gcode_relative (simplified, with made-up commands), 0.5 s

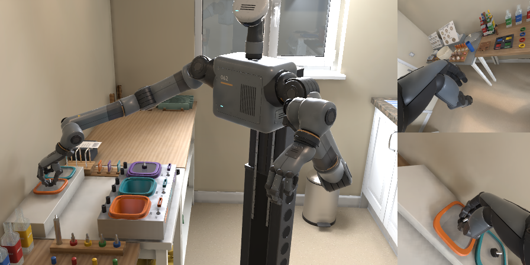R 634 -542 958, 1 0 -100, 82 -58 0, 11, tips 17 35 122, 25 63 124, 6 63 124, -13 40 61. L 456 436 1239, 0 -1 -100, -100 -1 0, 36, tips 17 -20 124, 26 -73 124, 6 -73 124, -13 -40 67. Base. Camera 1254 956 1767, -65 -67 -36, -72 69 1

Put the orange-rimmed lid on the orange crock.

T1 G91 G1 X-27.7 Y78.3 Z48.6 A0.0 B0.0 C0.0 S0.0
T1 M100 (thumb) -0.6 -2.9 3.5
T1 M100 (index) 0.0 1.4 0.9
T1 M100 (ring) -0.1 1.4 -2.5
T2 G91 G1 X0.0 Y0.0 Z0.0 A0.0 B0.0 C0.0 S36.5
